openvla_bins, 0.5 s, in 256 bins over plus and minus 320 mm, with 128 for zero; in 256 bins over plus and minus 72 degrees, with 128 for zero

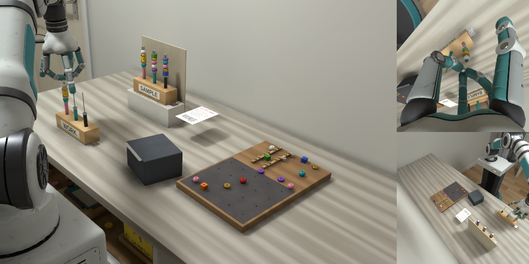R -401 -162 1278, 0 87 49, 71 -34 61, 7, tips 0 -12 133, 90 -30 145, 8 9 133, -6 9 132, -89 -29 145. Base. Camera 622, 3 -89 -46

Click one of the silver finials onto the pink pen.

126 128 129 128 128 128 0 128 128 128 128 128 128 128 128 128 128 128 128 128 128 128 128 128 128
